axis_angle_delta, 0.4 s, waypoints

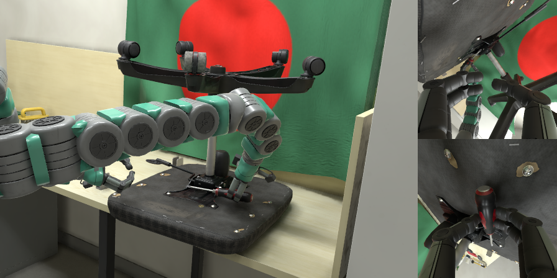R 813 -548 113, 37 36 -86, -92 1 -39, 21, tips 0 -19 145, 12 21 147, -12 18 146. L 683 -267 157, 75 -65 -13, 57 53 63, 12, tips 0 15 129, 12 -14 130, -12 -14 130. Camera -406 -931 591, 90 36 -25, 39 -92 7

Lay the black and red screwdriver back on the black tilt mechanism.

right position: 0.0 0.0 -0.4; rotation: -0.03 -0.97 0.24 0.3; gripper: 0.7; thumb: 0.0 1.8 -0.8; index: 0.0 -1.8 -0.7; middle: 0.0 -1.2 -0.4
left position: 0.0 0.0 0.0; rotation: -0.95 -0.30 0.11 0.1; gripper: 1.2; thumb: 0.0 0.0 0.0; index: 0.0 0.1 0.0; middle: 0.0 0.0 0.0
